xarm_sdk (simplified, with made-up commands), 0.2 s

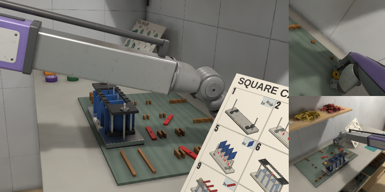R 878 -157 824, 0 0 -100, 99 -10 0, 20, tips 15 28 122, 24 63 123, 6 64 123, -8 29 69, -16 30 60. Base. Camera 300 -744 1229, 43 84 -32, 90 -44 4
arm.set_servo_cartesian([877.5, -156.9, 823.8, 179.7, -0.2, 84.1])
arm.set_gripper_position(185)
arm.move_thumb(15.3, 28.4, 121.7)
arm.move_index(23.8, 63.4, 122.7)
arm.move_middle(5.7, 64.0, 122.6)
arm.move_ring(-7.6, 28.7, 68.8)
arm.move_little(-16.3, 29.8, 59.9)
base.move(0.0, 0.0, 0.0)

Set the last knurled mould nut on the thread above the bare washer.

arm.set_servo_cartesian([877.6, -156.5, 829.5, 179.7, -0.2, 84.1])
arm.set_gripper_position(50)
arm.move_thumb(16.3, 40.4, 117.7)
arm.move_index(23.0, 57.4, 121.6)
arm.move_middle(5.7, 58.0, 121.4)
arm.move_ring(-7.6, 27.7, 64.8)
arm.move_little(-16.3, 30.8, 57.9)
base.move(0.0, -0.1, 0.0)
